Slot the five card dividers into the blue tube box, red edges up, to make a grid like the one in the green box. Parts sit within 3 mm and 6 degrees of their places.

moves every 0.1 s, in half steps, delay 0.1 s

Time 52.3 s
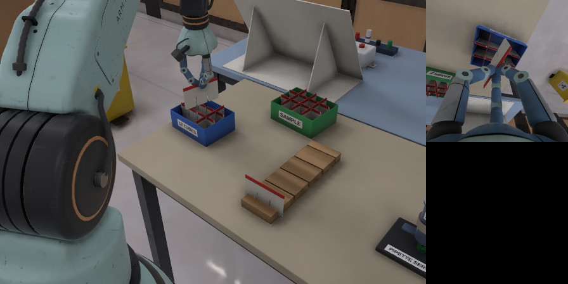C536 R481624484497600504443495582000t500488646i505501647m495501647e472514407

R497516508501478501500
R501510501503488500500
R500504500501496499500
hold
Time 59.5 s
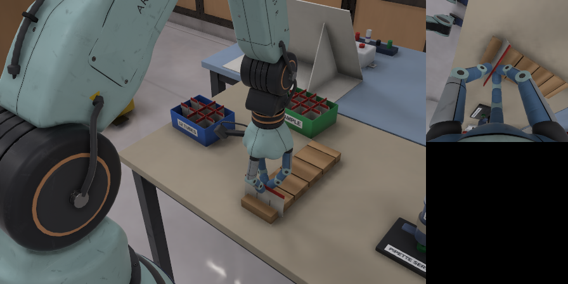C536 R517643408500600500569500572005t500482647i507503648m494503647e498499382

Rt500505500
Rt500505500
Rt500501499
Rt500504497i491496495m509495495
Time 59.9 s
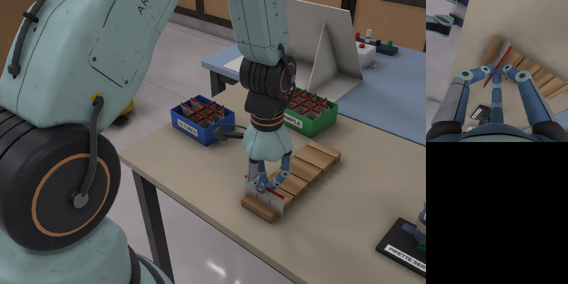C536 R516643408500600500569500573002t500488647i507503648m494503648e498499383

R500498500t500509495i485492491m514492491
R500494500t500511494i482491488m517491488
R500490500
R500476500
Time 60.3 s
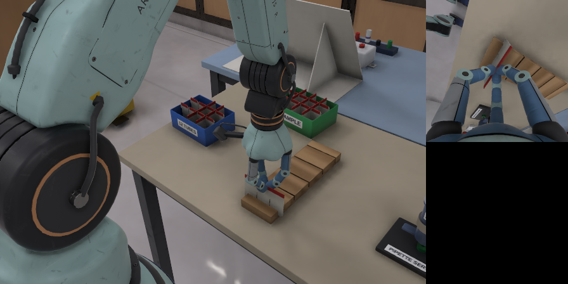C536 R516643408500600500569500573000t500489646i506502647m495502647e498499382

R499460501
R496440507
R491432517500498500500
R483438535500490500500
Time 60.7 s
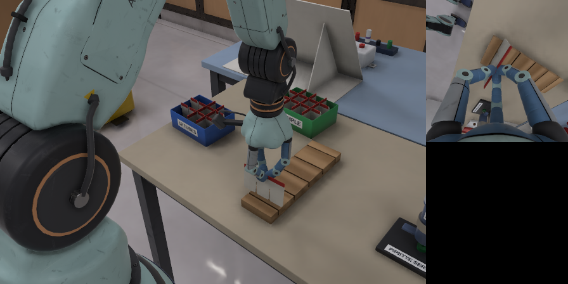C536 R516634408500600500569500573000t500489645i506502647m495502647e494493378

R474452551500482500500
R468470563501474501500
R465482568501466501500
R465492571501464501500
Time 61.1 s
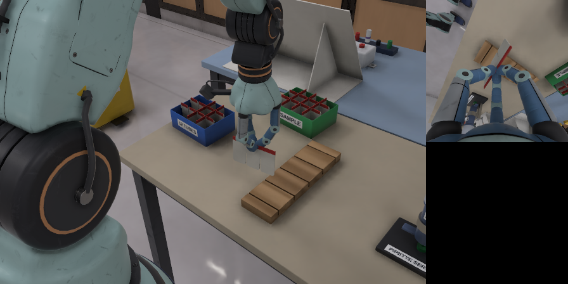C536 R511623419500600501559499581000t500489645i506502647m495502647e486488377

R465496571501466501500
R465500571503466500500
R465500571503464500500
R465500571503464500500
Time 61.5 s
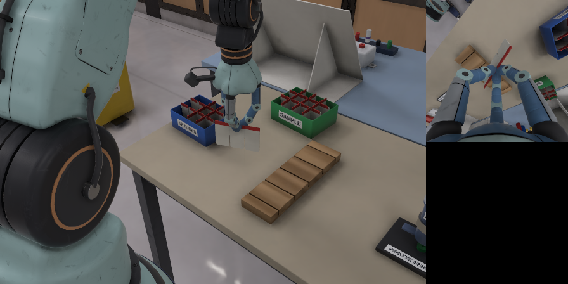C536 R503622434500600501535499594000t500489645i506502647m495502647e482491383

R465500571503466500500
R465500571501466501500
R465500571503466500500
R465500571503466500500
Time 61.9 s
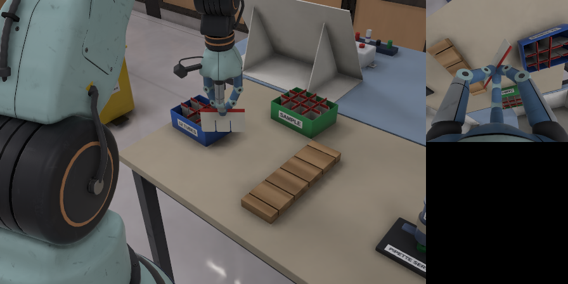C536 R495622450499600502509498600000t500489645i506502647m495502647e479496391

R464500569503466500500
R465500571503466500500
R465500571503464500500
R465500571503464500500
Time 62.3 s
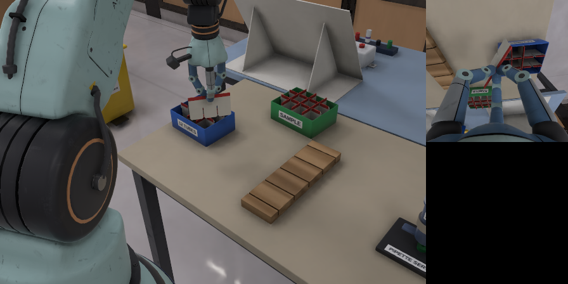C536 R487622466498600503482497598000t500489645i506502647m495502647e475503399

R465500571503466500500
R463502572503466500500
R465506571503464500500
R472512558503466500500
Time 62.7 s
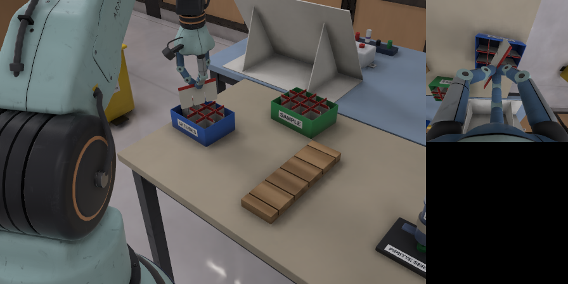C536 R479622482497600504456496590000t500489645i506502647m495502647e470513407

R477518546503466500500
R488518525503470500500
R497516508503476500500
R501510501501488501500
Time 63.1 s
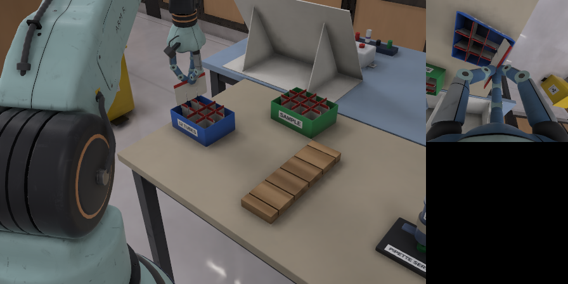C536 R474625492496600504435495576000t500489645i506502647m495502647e468523412

R500506500500496500500
hold
R500500500
hold
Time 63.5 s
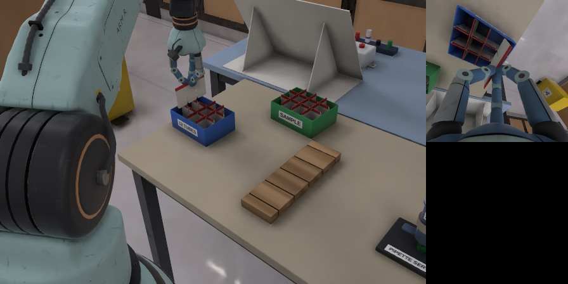C536 R474627492496600504431494572000t500489645i506502647m495502647e468524413

hold
R501502501501502504500
R503506503503504506500
R504508502
R503510500
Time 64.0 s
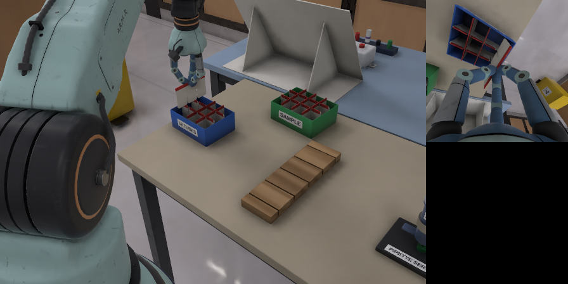C536 R475627492494600505432492573000t500489645i506502647m495502647e469524413

R500518500
R500524500
R500528500
R500530500
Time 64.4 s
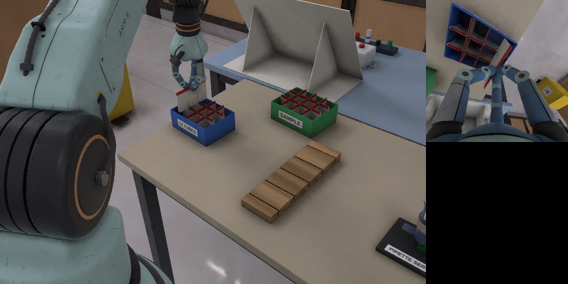C536 R475631492494600505433492573000t500489645i506502647m495502647e469526413

R500526500
R500520500
R500518500
R500518500
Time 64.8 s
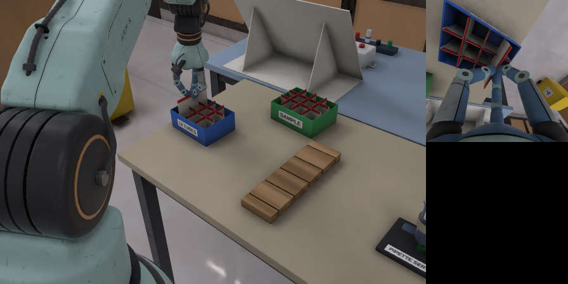C536 R475637492494600505433492573000t500489645i506502647m495502647e470530415

R500520500
R500520500
R500518500
R500512500
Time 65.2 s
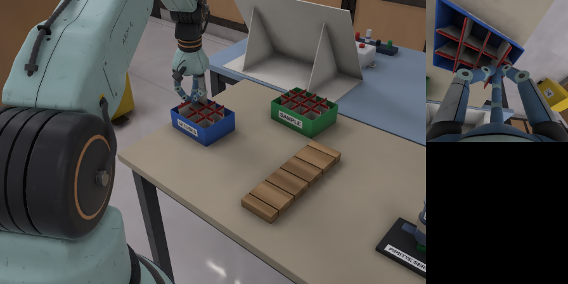C536 R475641492494600505433492573000t500489645i506502647m495502647e470532416

hold
R500500500
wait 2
Rt500496499i501502500m498502500
hold
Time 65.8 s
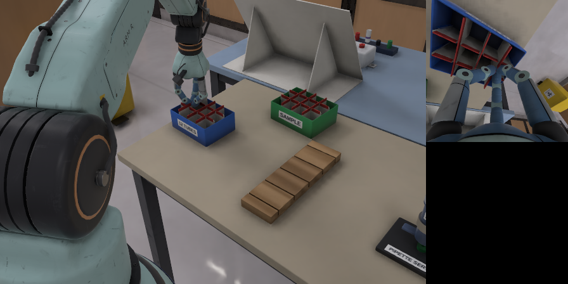C536 R475643492494600505433492573000t500489645i506502647m495502647e470533416

Rt500496499
Rt500495499
Rt500493501
Rt500492502
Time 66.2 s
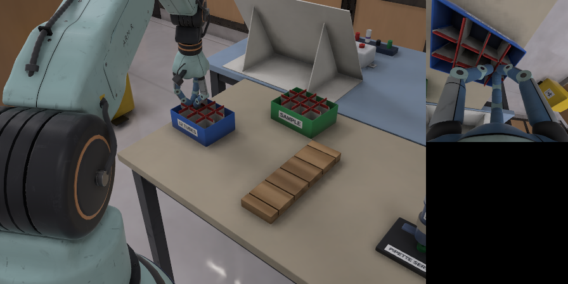C536 R475643492494600505433492573006t500483644i508503647m493503647e470533416

hold
hold
hold
R499496501
R496490504
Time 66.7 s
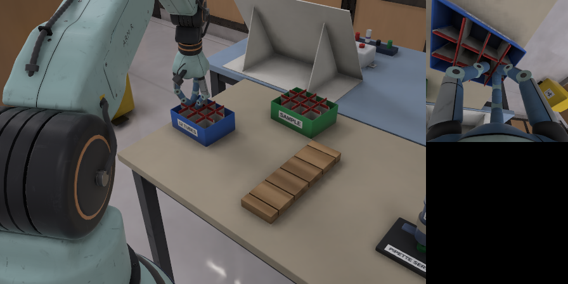C536 R475643492494600505433492573011t500476646i508503647m493503646e470533416

R497474503
R500456500
R501438499497500500500
R500426497497500497500
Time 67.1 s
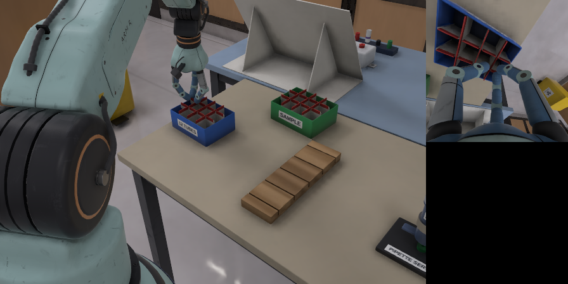C536 R475637493494600505433492573011t500476646i508504647m493504647e469530415

R499424493496500496500
R500422489496500496500
R502426479496500496500
R502434470496500496500
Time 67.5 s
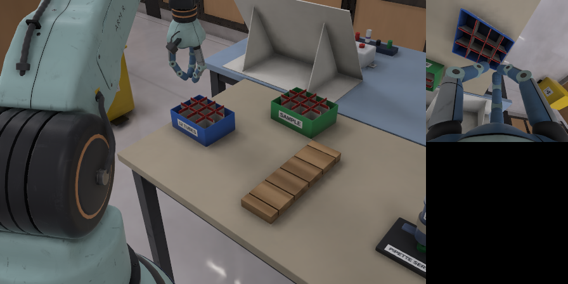C536 R475620491496600503433495574011t500476646i508504647m493504647e468520411

R503454465496500496500
R504474463496500496500
R504488475
R502496487497500500500
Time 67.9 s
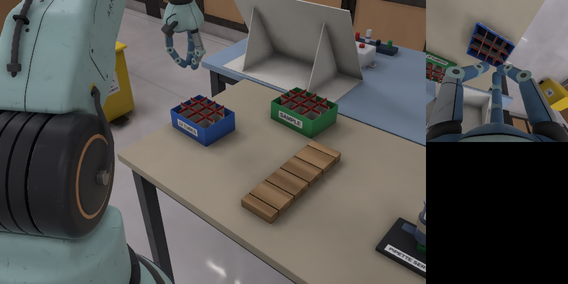C536 R476610484500600501432499574011t500476646i508504647m493504647e467509405

hold
hold
hold
R499500499
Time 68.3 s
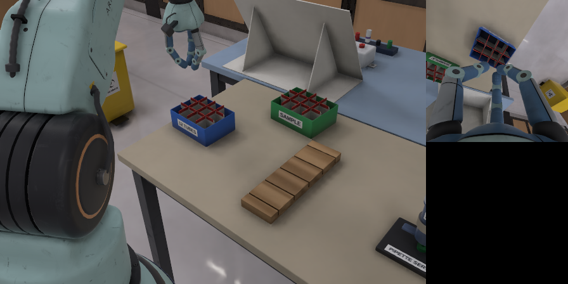C536 R476609482500600500432500574011t500476646i508504647m493504647e467508404

hold
R500500500
hold
hold
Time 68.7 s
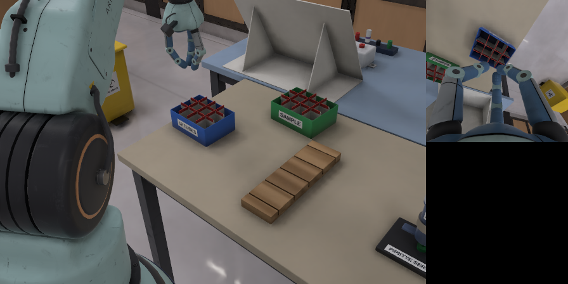C536 R476609482500600500432500574011t500476646i508504647m493504647e467508404

hold
hold
hold
hold
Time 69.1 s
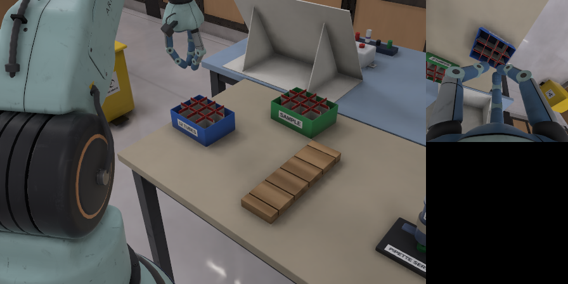C536 R476609482500600500432500574011t500476646i508504647m493504647e467508404

hold
hold
hold
hold
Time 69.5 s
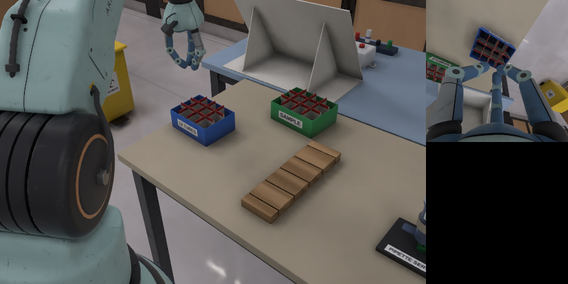C536 R476609482500600500432500574011t500476646i508504647m493504647e467508404

done
